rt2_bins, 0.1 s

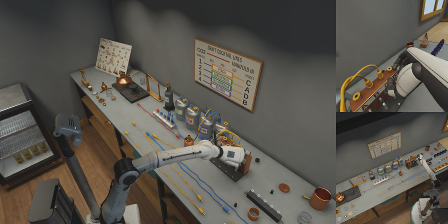R 823 183 995, 45 55 -71, 80 -59 5, 19, tips 25 38 154, 24 95 157, 9 62 102, -14 57 90, -31 56 81. Base. Camera 286 -649 2029, 13 78 -61, 98 -21 -6

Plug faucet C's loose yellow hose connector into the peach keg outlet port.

0 121 127 129 129 137 119 221 128 128 128 128 128 128 128 128 129 128 128 128 128 128 128 128 128 128
